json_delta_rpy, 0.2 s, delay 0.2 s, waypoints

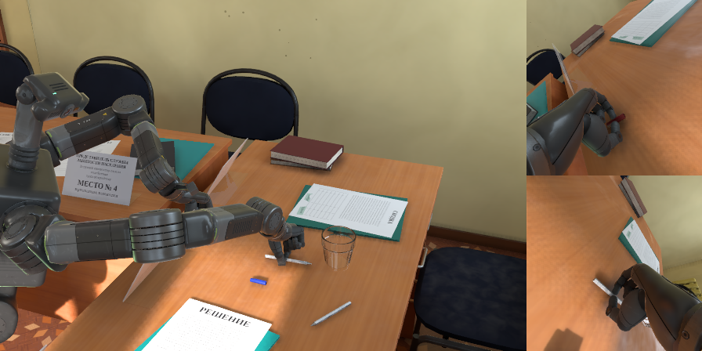R 680 -263 2, 18 -15 -97, 66 76 1, 0, tips 19 37 106, 19 55 108, 6 45 63, -10 43 56, -22 42 51. L 533 -17 4, 7 -12 -99, -87 -49 0, 0, tips 18 -35 106, 19 -55 108, 6 -45 63, -10 -43 56, -22 -42 51. Camera 160 -1347 865, 35 82 -46, 92 -40 -1

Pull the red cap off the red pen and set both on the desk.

{"right": {"position": {"x": -0.2, "y": -0.2, "z": -5.4}, "grip": 0.01, "thumb": {"thumb_x": 0.9, "thumb_y": 5.4, "thumb_z": -3.0}, "index": {"index_x": 1.4, "index_y": -6.9, "index_z": -4.2}, "ring": {"ring_x": -0.2, "ring_y": -0.7, "ring_z": 0.2}, "little": {"little_x": 0.3, "little_y": 0.0, "little_z": 0.0}}, "left": {"position": {"x": -0.7, "y": 0.6, "z": -8.2}, "rotation": {"roll": -0.1, "pitch": 0.0, "yaw": 0.1}, "thumb": {"thumb_x": 1.2, "thumb_y": -13.1, "thumb_z": -7.4}, "index": {"index_x": 2.7, "index_y": 13.9, "index_z": -9.0}, "middle": {"middle_x": 0.0, "middle_y": 0.2, "middle_z": 0.4}, "ring": {"ring_x": -0.1, "ring_y": -0.3, "ring_z": -0.2}, "little": {"little_x": 0.7, "little_y": 0.9, "little_z": 0.6}}}
